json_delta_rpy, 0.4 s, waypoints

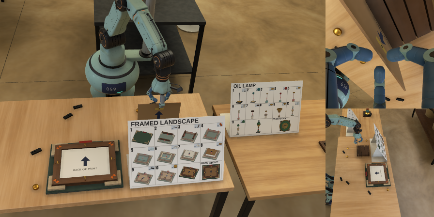R 458 199 168, 0 0 -100, 49 -87 0, 25, tips 0 -21 133, 17 10 132, -18 10 132. Base. Camera 1634 -71 1221, -72 18 -67, 17 98 8

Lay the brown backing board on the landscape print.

{"arm": {"position": {"x": 0.2, "y": 0.0, "z": -9.8}, "rotation": {"roll": -0.2, "pitch": 0.2, "yaw": 0.0}, "grip": 0.18, "thumb": {"thumb_x": 0.0, "thumb_y": 0.0, "thumb_z": 0.2}, "index": {"index_x": 0.8, "index_y": 0.2, "index_z": 0.0}, "middle": {"middle_x": -0.3, "middle_y": 0.1, "middle_z": 0.2}}, "base": {"forward": 0.1, "left": 0.0, "turn_left": 0.0}}
